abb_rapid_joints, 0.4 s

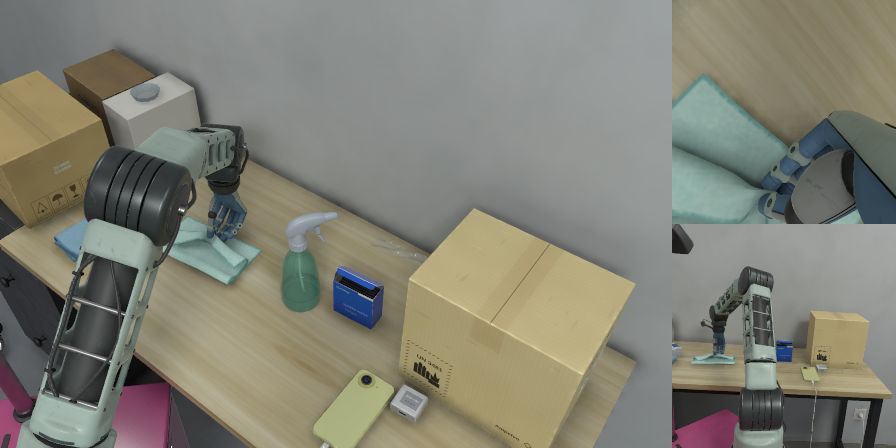R joints -52 36 23 90 -13 61 27, 476 512 26, -42 -52 -75, 47 58 -67, 0, tips 13 26 104, 18 39 104, 4 38 104, -11 38 102, -24 40 92. Camera 618 -476 976, 9 72 -69, 99 -12 0
MoveAbsJ [-51.5,35.6,23.3,90.4,-13.1,61.4,27.0], vmax, fine, tool0;
g_MoveTo 0.0;
Set_thumb [12.9,26.2,103.9];
Set_index [18.2,38.7,104.1];
Set_middle [3.6,38.3,104.1];
Set_ring [-11.0,38.0,102.3];
Set_little [-23.6,40.2,91.8];

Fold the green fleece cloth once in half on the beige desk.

g_MoveTo 22.0;
Set_thumb [12.7,18.4,104.9];
Set_index [18.4,60.0,106.5];
Set_middle [3.6,57.0,105.2];
Set_ring [-11.0,61.9,103.5];
Set_little [-23.8,61.0,92.0];
